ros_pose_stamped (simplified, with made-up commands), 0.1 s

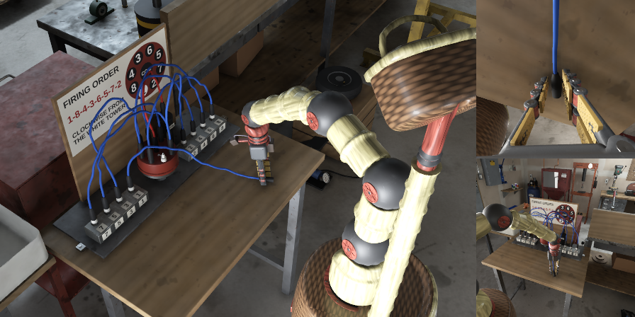R 409 -366 23, -12 -3 -99, 21 -98 1, 25. Base. Camera 52 937 1440, 23 -67 -70, -95 -32 0
pose: {position: {x: 0.4093, y: -0.3661, z: 0.0234}, orientation: {x: 0.993, y: 0.104, z: -0.060, w: 0.011}}
gripper: {position: 0.0254}
base: {forward: 0.0000, left: 0.0000, turn_left: 0.000}

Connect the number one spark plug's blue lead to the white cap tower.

pose: {position: {x: 0.4098, y: -0.3659, z: 0.0237}, orientation: {x: 0.993, y: 0.104, z: -0.060, w: 0.011}}
gripper: {position: 0.0004}
base: {forward: 0.0001, left: 0.0000, turn_left: 0.000}
